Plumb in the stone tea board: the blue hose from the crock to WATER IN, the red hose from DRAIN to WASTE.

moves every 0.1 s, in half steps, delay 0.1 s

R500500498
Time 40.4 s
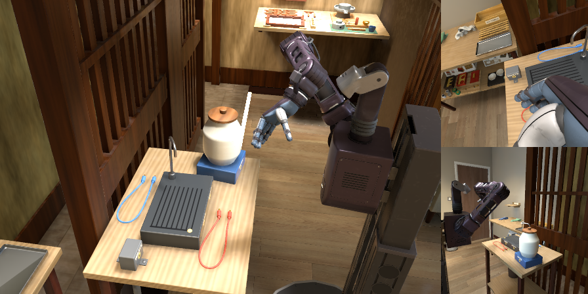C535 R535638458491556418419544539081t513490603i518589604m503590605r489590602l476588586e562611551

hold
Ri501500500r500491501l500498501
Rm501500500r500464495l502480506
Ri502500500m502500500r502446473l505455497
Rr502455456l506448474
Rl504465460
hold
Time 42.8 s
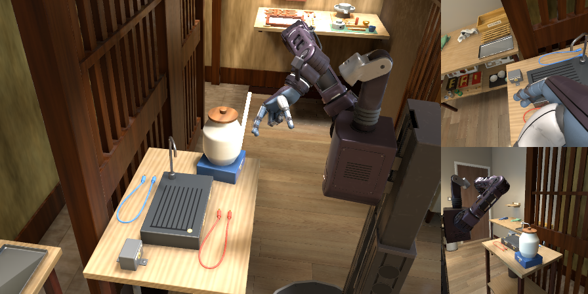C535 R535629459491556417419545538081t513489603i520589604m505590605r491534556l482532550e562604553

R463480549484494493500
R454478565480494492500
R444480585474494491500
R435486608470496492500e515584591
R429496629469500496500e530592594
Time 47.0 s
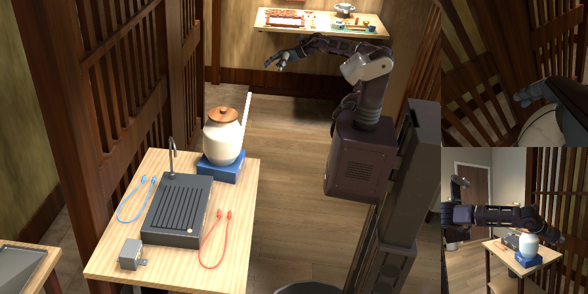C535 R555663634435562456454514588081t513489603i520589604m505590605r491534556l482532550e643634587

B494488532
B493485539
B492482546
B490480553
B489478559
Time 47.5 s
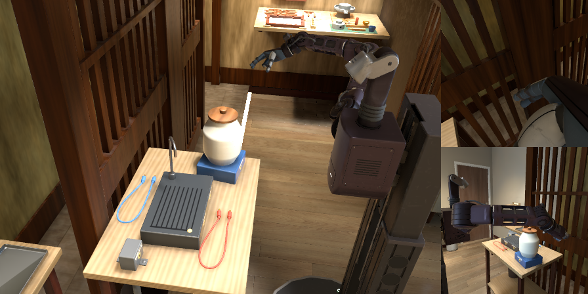C535 R539663631442562447441514580081t513489603i520589604m505590605r491534556l482532550e633634597

B489476564
B488473569
B487472574
B486470578
B486469582
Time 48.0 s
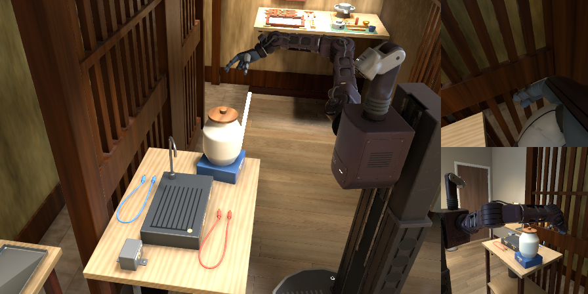C535 R512663620457562434423514563081t513489603i520589604m505590605r491534556l482532550e612634610

B486467585
B486467587
B485466589
B485466589
B485465590
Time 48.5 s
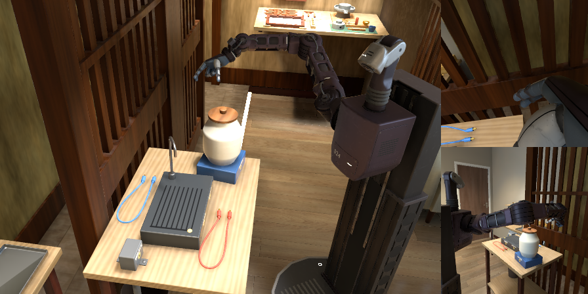C535 R484663598480562424408514536081t513489603i520589604m505590605r491534556l482532550e582634618

B485465589
B485466588
B486467587
B486468586
B486469582
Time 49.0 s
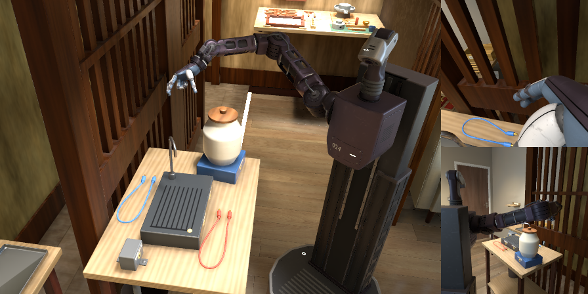C535 R464663567504562422401514506081t513489603i520589604m505590605r491534556l482532550e551634617

B486470578
B487471574
B488473570
B489475565
B490478560
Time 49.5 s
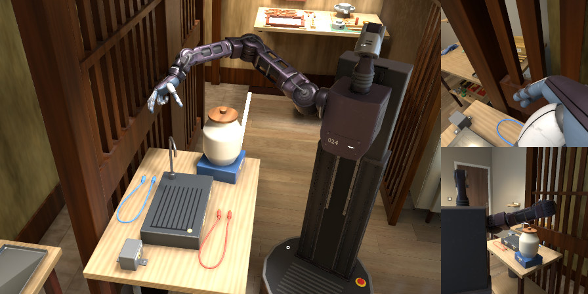C535 R455663538524562425403514480081t513489603i520589604m505590605r491534556l482532550e526634609

B490480555
B491482549
B492484541
B494487535
B495490527
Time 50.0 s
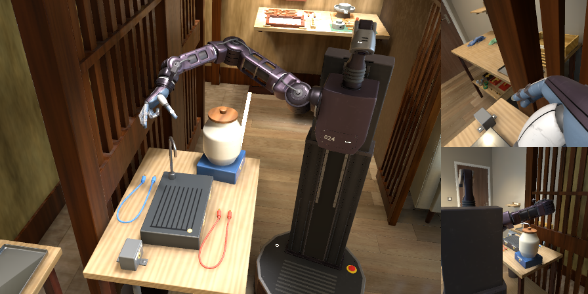C535 R454663519536562430408514464081t513489603i520589604m505590605r491534556l482532550e512634600

B496492520
B497495513
hold
hold
hold
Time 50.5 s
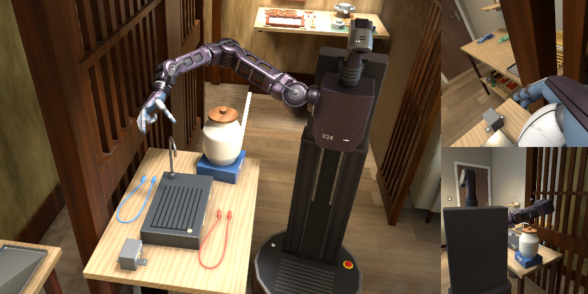C535 R454663514539562432409514460081t513489603i520589604m505590605r491534556l482532550e509634598

R501512516505506497500t500511501i500486501m500488500
R500526539509514492500t500512501i500485501
R503540561514522489500t500512501i500487500m500488500
R503548573518526486500t500511500i500490500m500488500
R500556578523528485500t500512500i500488500m500488500
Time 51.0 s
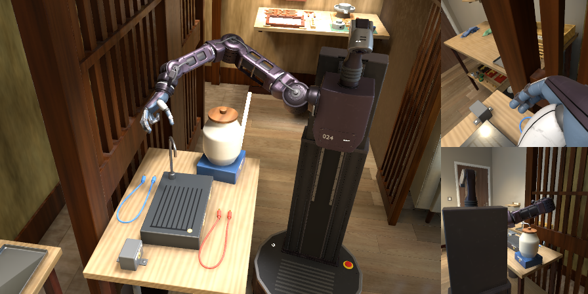C535 R454670525535565432406523474059t513503605i520573605m505575605r491534556l482532550e514629602

R496562578526528486500t500512500i500488500m500488500
R492568577529526490500t500511500i500489500m500488500
R487572576529524492500t500510500i500495500m500495500
R484576569531520493500t500503500i500496500m500495500
R480578561532514497500t500503500m500496500
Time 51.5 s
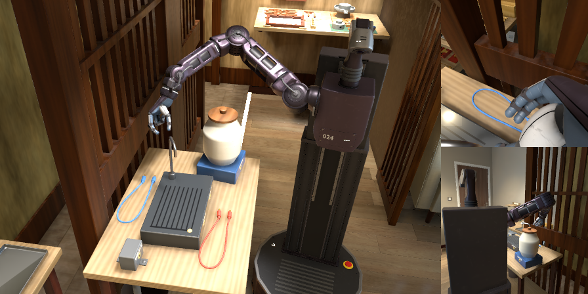C535 R450690546527578444406535504029t513518605i520559605m505561605r491534556l482532550e517623601

R475582548535508501500t500504499i500496499m500496499
R469582537538502506500t502519495i499490498m500490497r500500498l500501498
R466580523537496511500t500507499i500497500m500496499r500500499l500501500e454510436
R463576510535488513500t500498501i500503501m500501501r500499500e453520434
R463570498533484513500r500500501e454528436
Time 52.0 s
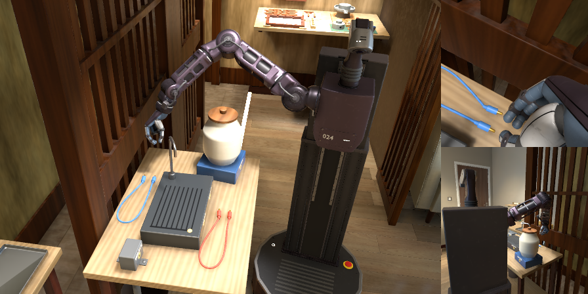C535 R443709555522592468404527511014t513528603i519554605m505554604r491534555l482533550e507625588

R465562487530480514500m500504501e457534440
R465556481528476515500
R466550476526474515500l501499500
R468544474524474515500
R472538473520476516500
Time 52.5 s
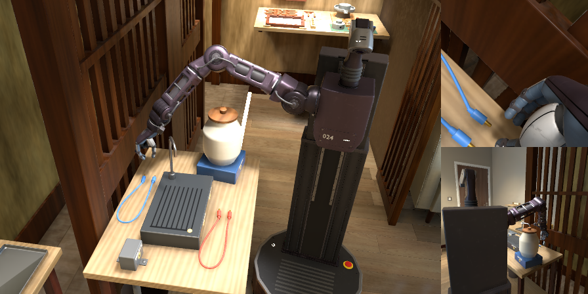C535 R433723551515599495401515496024t513521605i520558606m505558605r492534555l482533550e498634575

R479530476515480513500
R486520482510486510500
R494510491505492505500
R499502496
hold
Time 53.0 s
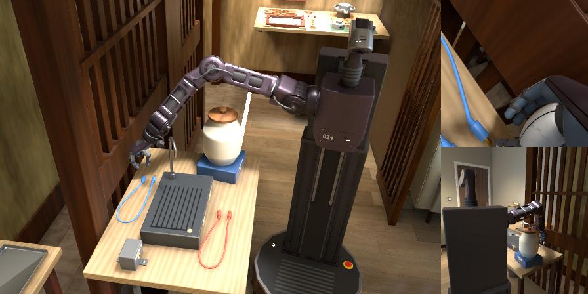C535 R429728548508600505401509486024t513521605i520558606m505558605r492534555l482532550e496639570

hold
R503516487504502501500
R503534475507502503500
R504548472507502503500
R505550476505502503500e488546482
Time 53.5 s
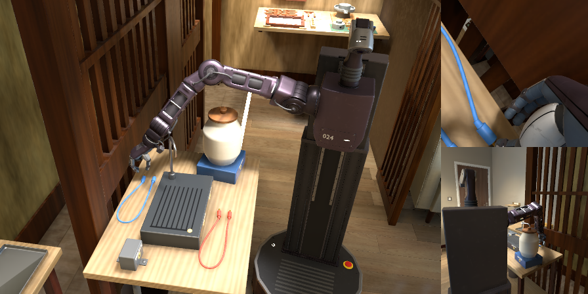C535 R429735544507599508401508488024t513521605i520558606m505558605r492534555l482532550e494643567

R505542487e492540489
R505532495502500502500
R504520499
R504516501
R504510501
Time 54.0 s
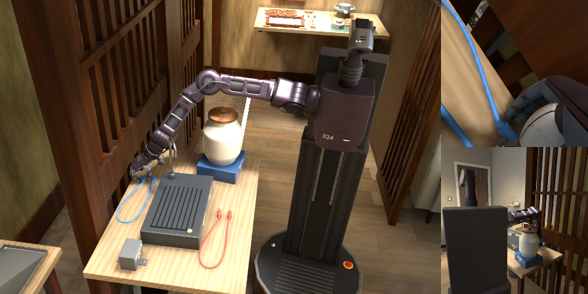C535 R429742542506599510401507488024t513521605i519557605m505558605r492534555l482532550e493650566

hold
hold
R504502499t500506500i500495500m500495500
R504500499
Ri500495500m500495500
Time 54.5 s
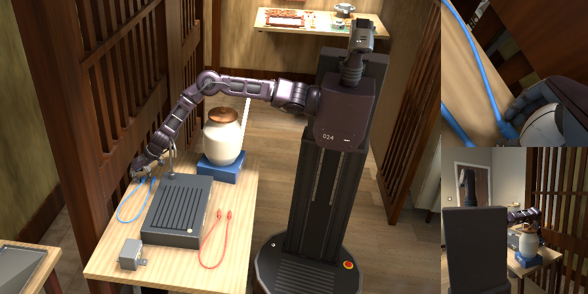C535 R429742542506599510401507488018t513525605i520555606m505555605r492534555l482532550e493651566

R506496501t500505500i500494500m500495500
R506476499500500498500t500505500i500494500m500495500
R504452497497502496500t500503500i500494500m500495500
R507442492490504490500t500506498i500497499m500498499
R512448489482504481500t501514495i499494497m500495497r500500498l500500498
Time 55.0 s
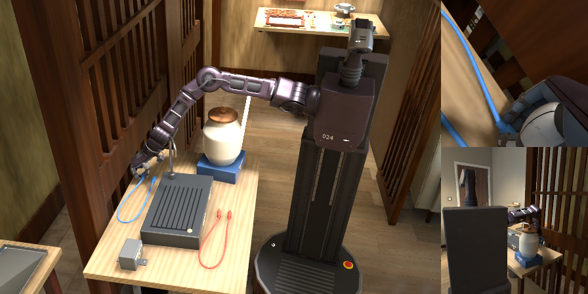C535 R430735542509599507401510489011t513527605i520550606m505550606r492534555l482532550e494644566

R517458484475504477500t502523491i498491496m499491495
R519466484472504475500t503523490i498489495m499490494r500500497l501500498
R521470481472506473500i498488496m499489495l501500498
R521470481474504473500r500500498
R519470482474504473500t502521491r500500498l500500498
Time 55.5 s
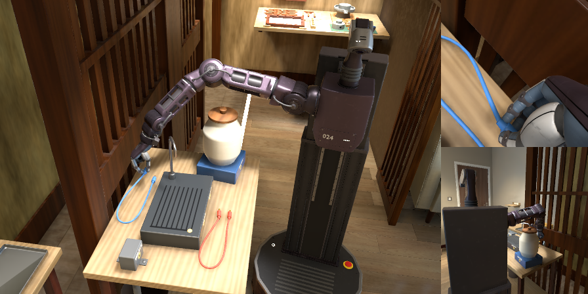C535 R434726537530594483405528489007t513530604i520550606m505550605r492534552l483533547e496645576

R517472482477504476500t502522491i498488495r500500498l500500498
R514478487479504480500t501512495r500500498
R512484489485504487500r500500498l500500498
R507490494492502493500t499494504i500498501m501501503r500500505l500500504
Rt499495504l500500505
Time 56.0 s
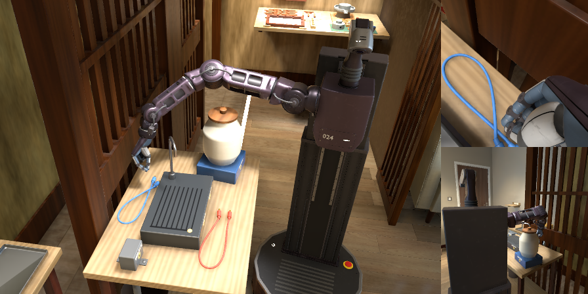C535 R438721534542585468409540486000t513540602i520546605m504543603r492533550l482533545e496647578

Rt499497503i500497501m501499503
Rt500501500i499497499m500499500
R502492500t500504499i499496499m500497499r500501498l500501499e500498500
R502478500i499496499r500500498l500500498e500484500
R504460499t500505499r500500497e500466500
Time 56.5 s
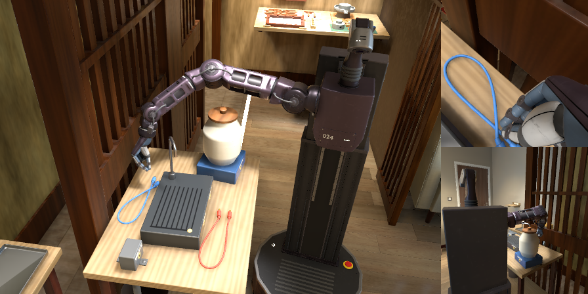C535 R437718534543585469409540486000t513537605i520544606m505543605r492534554l482533549e496645578

R504452499t500504499r500500498l500500498e500458500
R504452499t500503499e500458498
R502464500e498468498
R502480500r500500501l501500500
hold
